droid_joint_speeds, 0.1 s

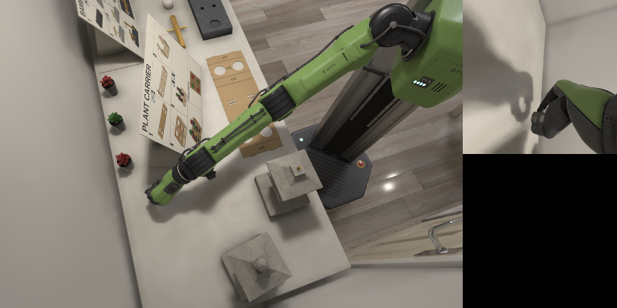R joints 44 34 42 -40 -30, 649 -610 38, 1 -71 -71, 100 2 0, 12, tips 15 28 124, 16 64 125, 7 45 65, -10 42 57. Torso joints 697. Base. Camera 770 -312 931, -35 -13 -93, -41 91 3

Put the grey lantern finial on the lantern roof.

[0.02, 0.01, 0.10, -0.18, 0.01, 1.00, 0.000, 0.000, 0.000, 0.000, 0.000, 0.000, 0.000, 0.000, 0.000, 0.000, 0.000, 0.000, 0.000, 0.000, 0.000, 0.00]
